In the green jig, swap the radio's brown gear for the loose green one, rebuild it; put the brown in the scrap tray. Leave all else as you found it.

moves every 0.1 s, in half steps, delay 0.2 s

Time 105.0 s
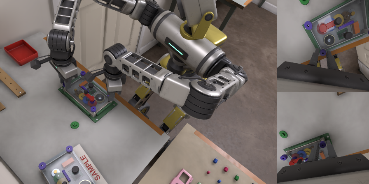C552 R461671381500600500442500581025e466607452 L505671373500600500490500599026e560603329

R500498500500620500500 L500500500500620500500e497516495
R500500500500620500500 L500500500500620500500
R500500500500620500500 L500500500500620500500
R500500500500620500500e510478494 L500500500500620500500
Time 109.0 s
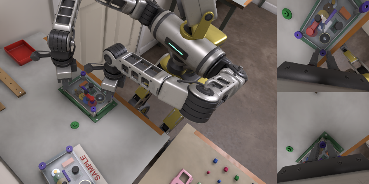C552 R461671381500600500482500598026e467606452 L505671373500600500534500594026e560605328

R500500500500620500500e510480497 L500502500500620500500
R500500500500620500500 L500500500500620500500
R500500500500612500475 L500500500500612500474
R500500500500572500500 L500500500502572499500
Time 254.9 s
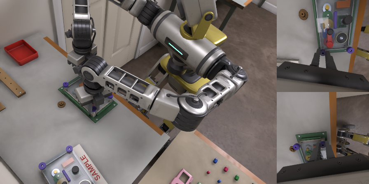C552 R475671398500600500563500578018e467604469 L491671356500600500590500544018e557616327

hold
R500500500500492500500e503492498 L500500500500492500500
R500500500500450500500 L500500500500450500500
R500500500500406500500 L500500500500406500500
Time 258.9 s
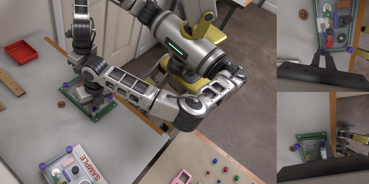C552 R475671398501600500562500578018e467604469 L491671356500600500590500544018e557617327

L500502500500504500500
hold
R500500500500500500510 L500502500500500500510
R500500500500500500508 L500502500500500500508
hold
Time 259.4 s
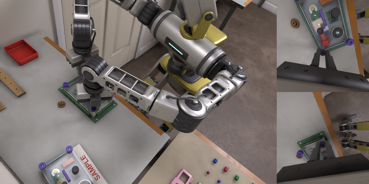C552 R475671398501600500577500563018e468603468 L491671356500600500597500524018e557617327

hold
R500500500500492500500 L500498500500490500500
R500500500500450500500 L500498500500450500500
R500500500500406500500 L500500500500406500500e501488502
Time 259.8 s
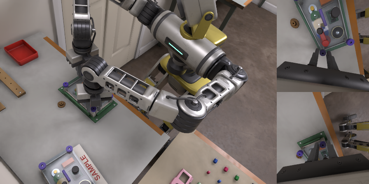C552 R475671398501600500577500563026e468603468 L491671356500600500597500524026e557618327

R500502500500384500500 L500500500500384500500
R500500500500380500500 L500500500500380500500
R500500500500380500500e498508501 L500500500500380500500
R500500500500380500500 L500500500500380500500
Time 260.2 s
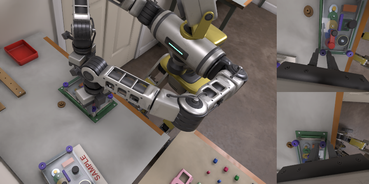C552 R475671398500600500530500595026e467605469 L491671356500600500568500573026e557616327

R500500500500380500500 L500500500500380500500e500484504
R500500500500380500500 L500500500500380500500
R500500500498380501500 L500500500500380500500
R500500500500380500500e497510502 L500500500500380500500
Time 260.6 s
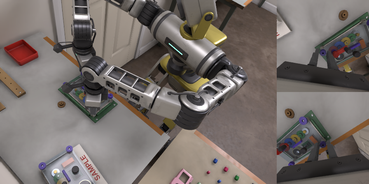C552 R475671398500600501445500583026e466607469 L491671356500600500486500599026e557613328

R500500500500380500500 L498500501500380500500
R500500500500380500500 L500500500499378498500
R500500500500380500500e498508501 L500500500500378500500
R500500500500380500500 L500500500500380500500
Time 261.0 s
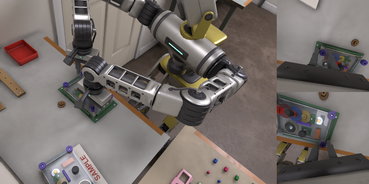C552 R475671398500600500400500509026e465610469 L491671356500600500414500551026e557610329

R500500500500378500500 L502498499500380500500
R500500500500388500474e498508501 L500500500500388500474
R500500500500430500500 L500500500500430500500
R500500500500474500500 L500500500500474500500
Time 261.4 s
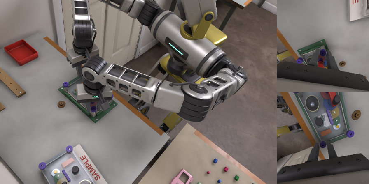C552 R475671398499600500431499428026e465613469 L491671356500600500407500464026e558607330

hold
R500500500500508500500 L500500500500508500500
R500500500500550500500 L500500500500550500500
R500500500500594500500 L500500500500596500500e498508497
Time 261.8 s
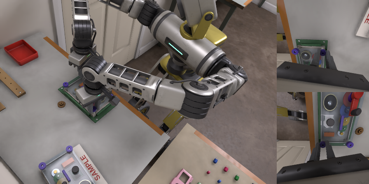C552 R475671398500600500457499410019e465613469 L491671356500600500423500437018e558606331

R500500500500616500500 L500500500500616500500
R500500500500620500500e503486498 L500500500500620500500
R500500500500620500500 L500500500500620500500
R500500500500620500500 L500500500500620500500
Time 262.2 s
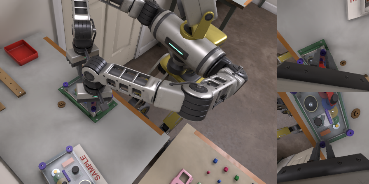C552 R475671398499600500414499448019e465612469 L491671356500600500401500490018e557607330

R500500500500620500500e503488498 L500500500500620500500
R500500500500620500500 L500500500500620500500
R500500500500620500500 L500500500500620500500
R500500500500622500500e504486500 L500500500500620500500
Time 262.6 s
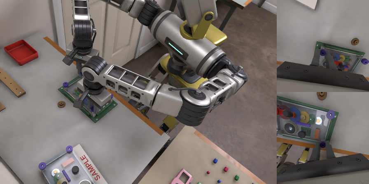C552 R475671398500600500406500534019e465609469 L491671356500600500430500571018e557611329

R500500500500622500500 L500500500500620500500
R500500500500620500500 L500500500500620500500
R500500500500620500500e504484500 L500500500500620500500
R500500500500620500500 L500500500500622500500
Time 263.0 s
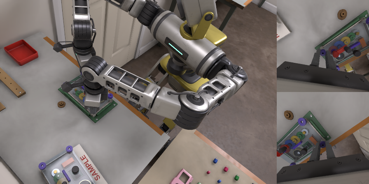C552 R475671398500600500468500595019e466607469 L491671356500600500511500599018e557614328

R500500500500620500500 L500500500500622500500
R500500500500612500510 L500500500500612500510
R500500500500570500507 L500500500500570500508
R500500500500526500500 L500500500500526500500
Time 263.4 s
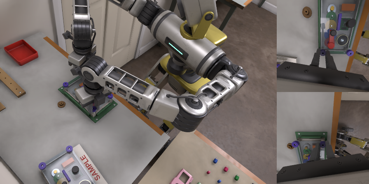C552 R475671398500600500554500584019e467604468 L491671356500600500585500553018e557617327

hold
R500500500500492500500 L500500500500492500500
R500500500500450500500e500500500 L500500500500450500500
R500500500500406500500 L500500500500404500500
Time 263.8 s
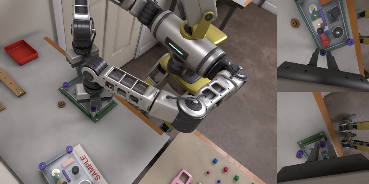C552 R475671398501600500578500563026e467603468 L491671356500600500597500524026e557617327

R500500500500384500500 L500500500500384500500e502484503
R500500500500380500500 L500500500500380500500
R500500500500380500500e497510502 L500500500500380500500
R500500500500380500500 L500500500500380500500
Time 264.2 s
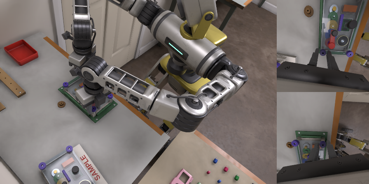C552 R475671398500600500530500595026e467605468 L491671356500600500568500573026e557616327

R500500500500380500500 L501500502500380500500
R498502501500380500500e497510502 L501500502500380500500
R500500500500380500500 L500500500500380500500
R500500500500380500500 L500500500500380500500
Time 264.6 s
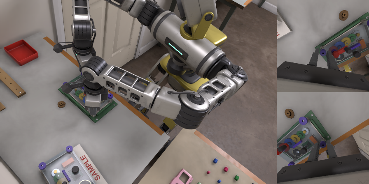C552 R475671398500600501445500583026e466608469 L491671356500600500485500599026e557613328

R500500500499378498500 L500500500500380500500
R500500500499378498500e498508501 L500500500500380500500
R500500500500380500500 L500500500500380500500
R500500500500380500500 L500500500500380500500
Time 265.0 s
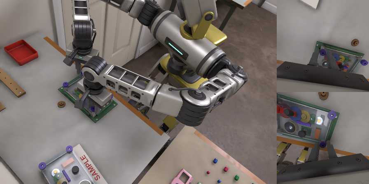C552 R475671398500600500400500509026e465611469 L491671356500600500414500551026e557610329

R500500500500380500500 L500498500500378500500
R500500500500388500475e499502503 L500500500500388500474
R500500500500430500500 L500500500502430499500
R500500500500474500500 L500500500502474499500
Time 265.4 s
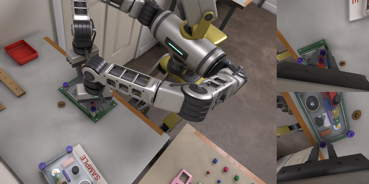C552 R475671398500600500431500428026e465613469 L491671356500600500407500464026e558607330

hold
R500500500500508500500 L500500500500508500500
R500500500500550500500 L500500500500550500500
R500500500500594500500 L500500500500596500500
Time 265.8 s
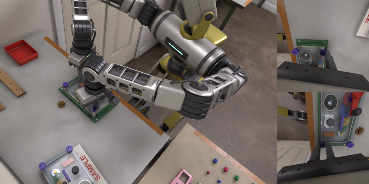C552 R475671398500600500457500410018e465612469 L491671356500600500423500437019e558606331

R500500500500616500500 L500500500500616500500
R500500500500620500500e503488498 L500500500500620500500e498510497
R500500500500620500500 L500500500500620500500
R500500500500620500500 L500500500500620500500
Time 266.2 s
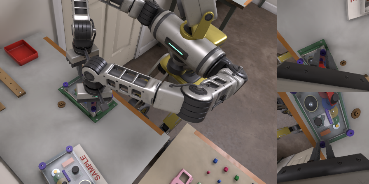C552 R475671398500600500414500448018e465612469 L491671356500600500401500490019e557609329

R500500500500622500500e503488498 L500500500500620500500
R500500500500622500500 L500500500500620500500
R500500500500620500500 L500500500500620500500
R500500500500620500500e504486500 L500500500500620500500
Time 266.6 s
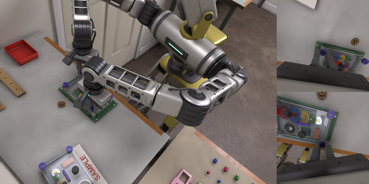C552 R475671398500600500406500535018e465609469 L491671356500600500430500571019e557611328

R500500500500620500500 L500500500500620500500
R500500500500620500500 L500500500500620500500
R500500500500620500500 L500500500500620500500
R500500500500620500500e506482499 L500500500500622500500
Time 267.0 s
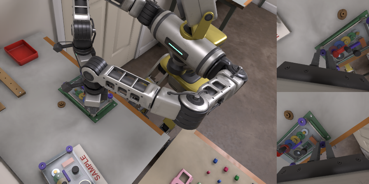C552 R475671398500600500468500595018e466607469 L491671356500600500511500599019e557614328

R500500500500620500500 L500500500500622500500
R500500500500612500500 L500500500500612500500
R500500500500572500500 L500500500500570500500
L500500500500526500500
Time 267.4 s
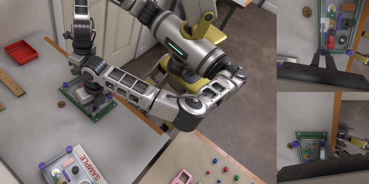C552 R475671398500600500554500584018e467604469 L491671356500600500585500553019e557617327

hold
R500500500500500500500
R500500500500500500510 L500500500500500500510
R500500500500500500508 L500500500500500500507
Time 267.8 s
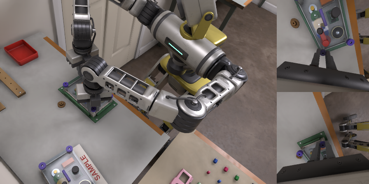C552 R475671398500600500577500563018e468603468 L491671356500600500597500524019e557618327

hold
hold
R500500500500492500500 L500500500500492500500
R500500500500450500500 L500500500500450500500
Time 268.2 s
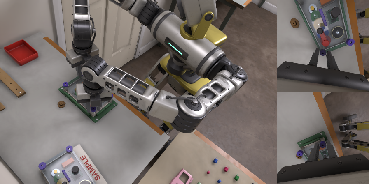C552 R475671398500600500578500563026e468603468 L491671356500600500597500524026e557618327

R500500500500406500500e497508499 L500500500500406500500
R500500500500384500500 L500500500500384500500e501486502
R500500500500380500500 L500500500500380500500
R500500500500380500500 L500500500500380500500
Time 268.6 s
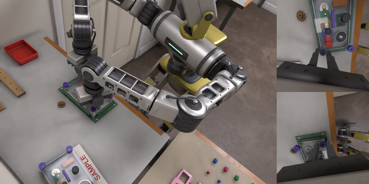C552 R475671398500600500551500586026e467604468 L491671356500600500583500557026e557617327

R500500500500380500500 L500500500500380500500
R500500500500380500500e498510501 L500498500500380500500
R500500500500380500500 L500500500500380500500e501480506
R500500500500380500500 L500502500500380500500
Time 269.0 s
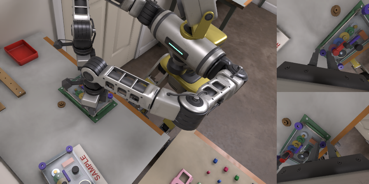C552 R475671398500600500465500594026e466607469 L491671356500600500508500600026e557614328

R500500500500380500500 L500498500500380500500
R500500500500380500500 L500500500500380500500
R500500500500380500500e498506501 L500500500499378498500
R500500500499380498500 L500500500499378498500
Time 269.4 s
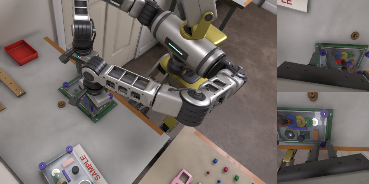C552 R475671398500600500405500531026e465610469 L491671356500600500427500569026e557611329

R500500500500378500500 L500500500500380500500
R500500500500380500500 L500500500500380500500
R500500500500388500474e499502503 L501500502500388500474
R500500500500430500500 L500498500500430500500
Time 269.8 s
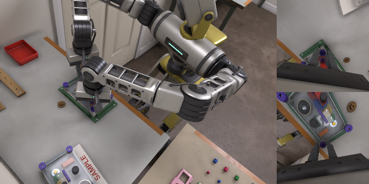C552 R475671398500600500416500445026e465612469 L491671356500600500401500486026e557607330

R500498500500474500500 L500500500500474500500
hold
R500500500500508500500 L500500500500508500500
R500500500500550500500 L500500500500550500500
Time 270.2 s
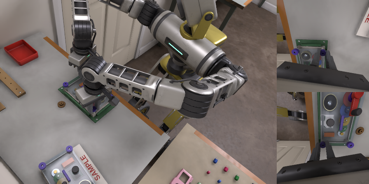C552 R475671398500600500456500410018e465613469 L491671356500600500423500437018e557605331

R500500500500594500500 L500500500500596500500
R500500500500616500500 L500500500500616500500
R500500500500620500500e503488501 L500500500500620500500
R500500500500620500500 L500500500500620500500
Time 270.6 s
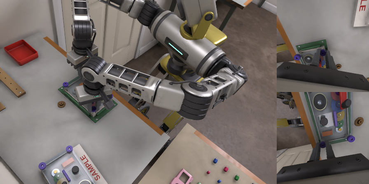C552 R475671398500600500428500431018e465612469 L491671356500600500405500468018e557607330

R500500500500620500500 L500500500500620500500
R500500500500620500500e504486500 L500500500500620500500
R500500500500620500500 L500500500500620500500
R500500500500620500500 L502500499500620500500
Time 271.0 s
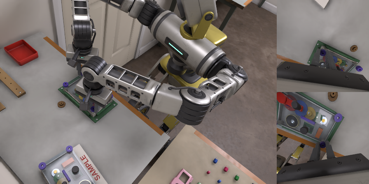C552 R475671398500600500401500513018e465610469 L491671356500600500416500554018e557611329

R500500500500620500500 L500500500500620500500
R500500500500622500500e503488498 L500500500500620500500
R500500500500622500500 L500500500500620500500
R500500500500620500500 L500500500500622500500
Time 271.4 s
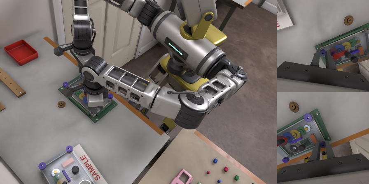C552 R475671398500600500448500585018e466608469 L491671356500600500489500599018e557614328

R500500500500620500500e506482499 L500500500500622500500
R500500500500620500500 L500500500500620500500
R500500500500612500510 L500500500500612500510
R500500500500570500508 L500500500500570500508
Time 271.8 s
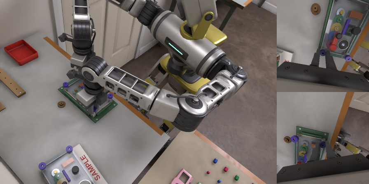C552 R475671398500600500534500594018e467605469 L491671356500600500571500570018e557616327

R500500500500526500500 L500500500500526500500
hold
R500500500500492500500 L500500500500492500500
R500500500500450500500 L500500500500450500500
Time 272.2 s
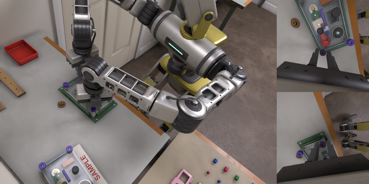C552 R475671398500600500578500563026e467603468 L491671356500600500597500524026e557618327

R500500500500406500500 L500500500500406500500
R500500500500384500500e497508499 L500500500500384500500e500484504
R500500500500380500500 L500500500500380500500
R500498500500380500500 L501498502500380500500
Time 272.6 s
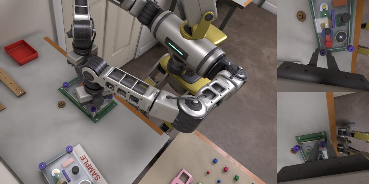C552 R475671398500600500551500586026e467605469 L491671356500600500583500556026e557617327

R500500500500380500500 L500500500500380500500
R500500500500380500500e497510499 L500500500500378500500
R500500500500380500500 L500500500500378500500
R500500500500380500500 L500500500500380500500
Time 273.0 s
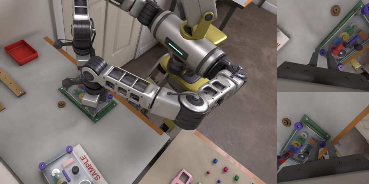C552 R475671398500600500465500594026e466608469 L491671356500600500508500600026e557614328

R500500500500380500500e497508502 L500500500500380500500
R500500500500378500500 L500500500500380500500
R500500500500378500500 L500500500500380500500
R500500500500380500500 L500500500500380500500
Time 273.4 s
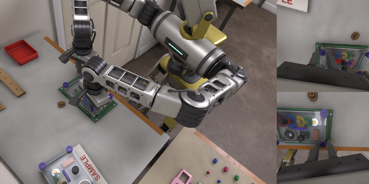C552 R475671398500600500405500531026e465610469 L491671356500600500427500568026e557612328

R500500500500380500500e499504503 L500498500500380500500
R500500500500380500500 L500500500500380500500e500480509
R500500500500388500474 L500500500500388500474
R500500500500430500500 L500500500500430500500
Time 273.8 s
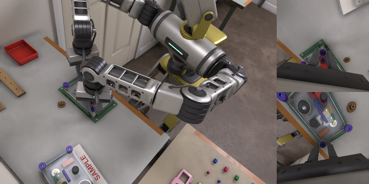C552 R475671398500600500416500445026e465612469 L491671356500600500401500486026e557609329

R500500500500474500500 L500500500500474500500
hold
R500500500500508500500 L500500500500508500500
R500500500500550500500 L500500500500550500500
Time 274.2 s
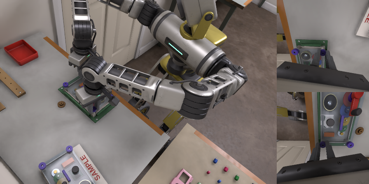C552 R475671398500600500457500410019e465613469 L491671356500600500423500437017e557606331

R500500500500594500500 L500500500500596500500
R500500500500616500500e503488501 L500500500500616500500
R500500500500620500500 L500500500500620500500
R500500500500620500500 L500500500500620500500
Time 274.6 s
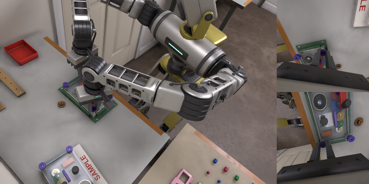C552 R475671398500600500428500431019e465613469 L491671356500600500405500468017e557608330

R500500500500620500500e503488501 L500500500500620500500
R500500500500620500500 L500500500500620500500
R500500500500622500500 L500500500500620500500
R500500500500622500500e504488500 L500500500500620500500
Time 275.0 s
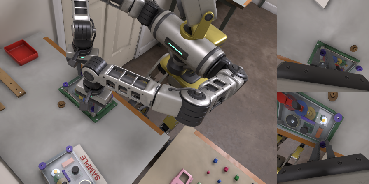C552 R475671398500600500401500513019e465610469 L491671356500600500416500554017e557611329

R500500500500620500500 L500500500500620500500
R500500500500620500500 L500500500500620500500
R500500500500620500500e504486500 L500500500500620500500
R500500500500620500500 L500500500500622500500
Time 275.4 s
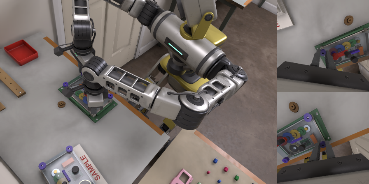C552 R475671398500600500448500585019e466608469 L491671356500600500489500599017e557615328

R500500500500620500500 L500500500500622500500
R500502500500620500500e505484497 L500500500500620500500e500502500
R500502500500612500500 L500500500500612500500
R500500500500570500500 L500500500500570500500
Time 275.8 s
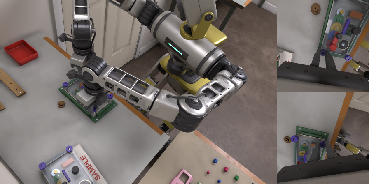C552 R475671398501600500534500594019e467605469 L491671356500600500571500570017e557617327

R500500500500526500500 L500500500500526500500
hold
hold
R500500500500500500510 L501500502500500500510
